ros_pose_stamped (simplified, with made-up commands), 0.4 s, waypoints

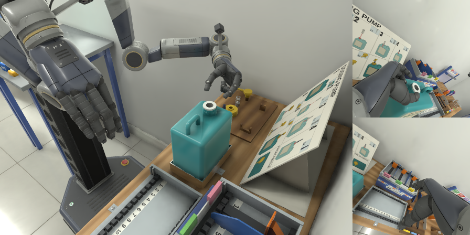R 517 -152 397, 0 0 -100, 100 0 0, 96, tips 15 -12 123, 21 106 124, 4 106 125, -13 107 122, -28 104 102. L 524 225 239, 10 -98 -20, -99 -10 1, 30, tips 15 -16 124, 15 -78 126, 6 -44 74, -10 -40 67, -22 -40 58. Base. Camera 878 -307 694, -53 53 -66, 74 67 -5
right_pose: {position: {x: 0.5171, y: -0.1523, z: 0.3973}, orientation: {x: 0.707, y: 0.707, z: -0.001, w: 0.000}}
right_gripper: {position: 0.0960}
right_thumb: {thumb_x: 0.0150, thumb_y: -0.0120, thumb_z: 0.1231}
right_index: {index_x: 0.0211, index_y: 0.1056, index_z: 0.1242}
right_middle: {middle_x: 0.0040, middle_y: 0.1063, middle_z: 0.1253}
right_ring: {ring_x: -0.0125, ring_y: 0.1067, ring_z: 0.1216}
right_little: {little_x: -0.0281, little_y: 0.1044, little_z: 0.1022}
left_pose: {position: {x: 0.5235, y: 0.2255, z: 0.2395}, orientation: {x: 0.578, y: -0.515, z: 0.467, w: 0.428}}
left_gripper: {position: 0.0302}
left_thumb: {thumb_x: 0.0150, thumb_y: -0.0156, thumb_z: 0.1243}
left_index: {index_x: 0.0149, index_y: -0.0781, index_z: 0.1258}
left_middle: {middle_x: 0.0064, middle_y: -0.0435, middle_z: 0.0738}
left_ring: {ring_x: -0.0097, ring_y: -0.0404, ring_z: 0.0666}
left_little: {little_x: -0.0219, little_y: -0.0400, little_z: 0.0581}
base: {forward: 0.0000, left: 0.0000, turn_left: 0.000}

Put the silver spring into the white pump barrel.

right_pose: {position: {x: 0.5172, y: -0.1522, z: 0.3973}, orientation: {x: 0.707, y: 0.707, z: -0.001, w: 0.000}}
right_thumb: {thumb_x: 0.0149, thumb_y: -0.0120, thumb_z: 0.1231}
left_pose: {position: {x: 0.5051, y: 0.3097, z: 0.2280}, orientation: {x: 0.691, y: -0.580, z: 0.320, w: 0.291}}
left_gripper: {position: 0.0308}
left_thumb: {thumb_x: 0.0149, thumb_y: -0.0156, thumb_z: 0.1243}
left_middle: {middle_x: 0.0058, middle_y: -0.0434, middle_z: 0.0733}
left_ring: {ring_x: -0.0097, ring_y: -0.0404, ring_z: 0.0664}
left_little: {little_x: -0.0207, little_y: -0.0389, little_z: 0.0594}
base: {forward: 0.0000, left: 0.0001, turn_left: 0.000}
